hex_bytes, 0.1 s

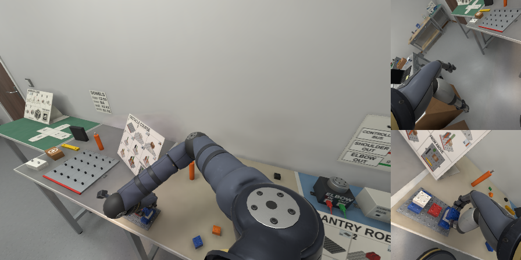R -211 626 372, 1 100 0, 39 -1 92, 26, tips 15 26 124, 23 66 125, 6 66 125, -10 43 56, -22 42 51. L -510 292 -88, 0 100 0, 83 0 -57, 96, tips 15 12 123, 23 -106 124, 6 -106 125, -10 -40 67, -21 -39 60. Base. Head -56 31. Camera 690, 0 52 86, 100 0 0

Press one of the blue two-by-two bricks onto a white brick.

8008027EF800800800BAB7F97AF80E7FD82E8087FF82F809800800800800800800800800800800800800000800800800800800800800800800800800800800800800800800800800800
